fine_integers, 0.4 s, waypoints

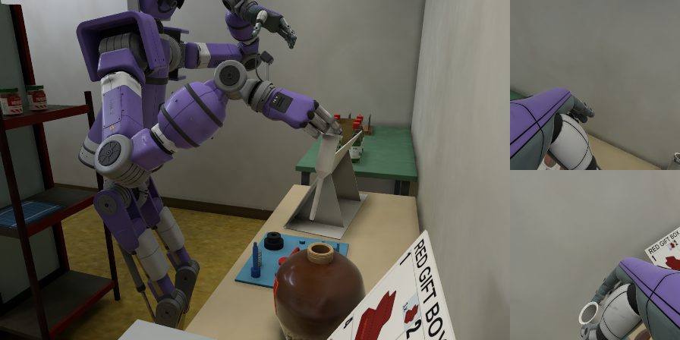R 532 -381 414, 71 38 -59, 50 -86 6, 15, tips 16 26 124, 17 68 125, 6 45 62, -10 43 56. L 397 30 607, 14 -77 -63, -96 -27 11, 96, tips 15 12 123, 21 -106 124, 4 -106 125, -13 -107 122. Base. Camera 457 -1159 572, -10 95 -30, 100 10 -1
53222,-38086,41358,-25465,-7233,-13146,1530,1564,2630,12409,1686,6794,12518,622,4525,6246,-984,4283,5567,39741,3037,60721,19469,-13933,8308,9600,1502,1199,12308,2111,-10565,12424,396,-10619,12530,-1255,-10690,12154,0,0,0

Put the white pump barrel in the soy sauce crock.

51785,-45963,41925,-23973,-4698,-16339,0,1964,5130,11609,1918,4377,11693,624,4528,6238,-982,4286,5560,39736,3042,60725,19478,-13934,8308,9600,1500,1196,12309,2112,-10563,12425,395,-10616,12531,-1257,-10692,12153,-29,-9,1
